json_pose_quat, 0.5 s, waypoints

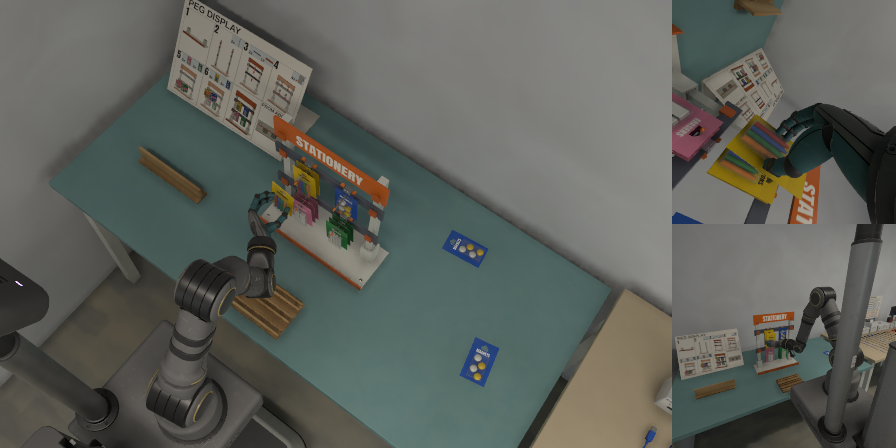R 531 140 1014, 99 -4 -16, 6 99 10, 35, tips 13 14 104, 21 62 105, 5 62 105. Base. Camera -15 -364 2453, 37 23 -90, 59 -80 4
{"arm": {"position": [0.531, 0.140, 1.014], "rotation": [0.648, 0.053, 0.760, 0.019], "gripper": 0.035, "thumb": [0.013, 0.014, 0.104], "index": [0.021, 0.062, 0.105], "middle": [0.005, 0.062, 0.105]}, "base": [0.000, 0.000, 0.000]}

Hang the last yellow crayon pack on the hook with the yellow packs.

{"arm": {"position": [0.554, 0.126, 1.019], "rotation": [0.673, 0.001, 0.739, -0.001], "gripper": 0.020, "thumb": [0.014, 0.026, 0.102], "index": [0.020, 0.055, 0.104], "middle": [0.005, 0.056, 0.104]}}
